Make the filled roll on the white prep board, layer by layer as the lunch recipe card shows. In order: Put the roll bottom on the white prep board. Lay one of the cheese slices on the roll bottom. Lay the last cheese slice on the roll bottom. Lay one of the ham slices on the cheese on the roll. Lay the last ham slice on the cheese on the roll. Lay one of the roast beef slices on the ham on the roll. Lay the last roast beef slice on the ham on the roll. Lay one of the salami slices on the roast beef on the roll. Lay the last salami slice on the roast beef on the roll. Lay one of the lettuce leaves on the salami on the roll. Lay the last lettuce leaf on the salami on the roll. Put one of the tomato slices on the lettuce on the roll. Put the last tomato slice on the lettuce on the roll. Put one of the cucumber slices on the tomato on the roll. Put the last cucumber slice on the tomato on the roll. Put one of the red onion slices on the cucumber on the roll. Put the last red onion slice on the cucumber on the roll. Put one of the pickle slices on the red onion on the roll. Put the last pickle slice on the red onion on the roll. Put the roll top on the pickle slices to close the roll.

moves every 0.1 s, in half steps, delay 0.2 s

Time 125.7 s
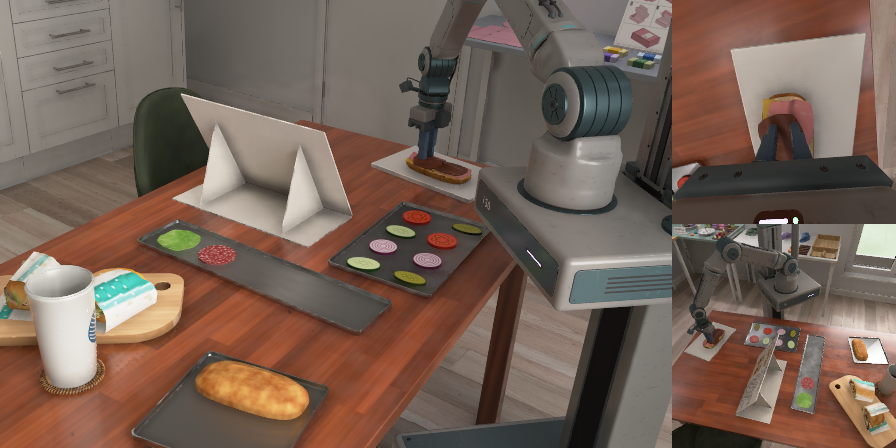C527 R564670678500600500567500574018e578547621

hold
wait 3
R501502498
hold
hold
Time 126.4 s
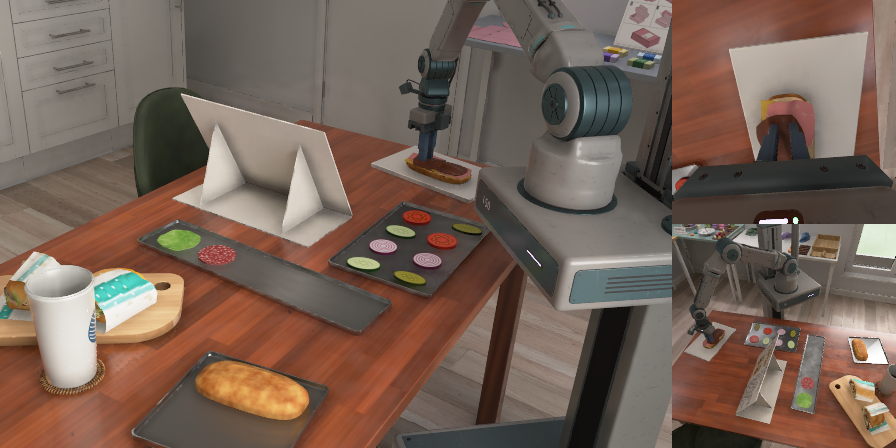C527 R564671678500600500567500574015e578547621

hold
R500502500
hold
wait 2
R500502500
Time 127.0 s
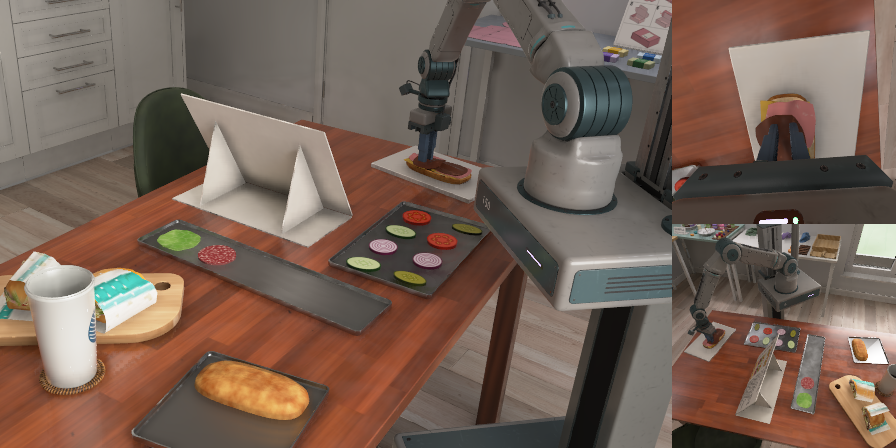C527 R564672678500600500567500574015e578548621

hold
R500502500
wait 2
R496500507
R494500515
R493502519
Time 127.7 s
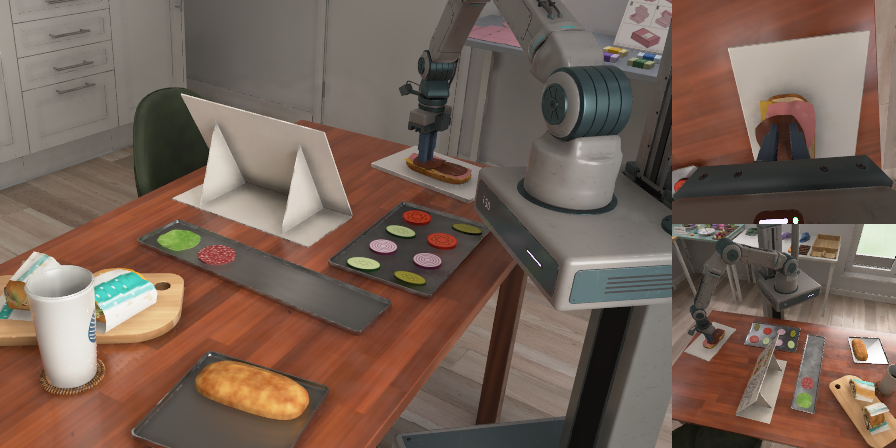C527 R564672678500600500567500574015e578548621

R493500519
R495494511
R497488503
R499476502
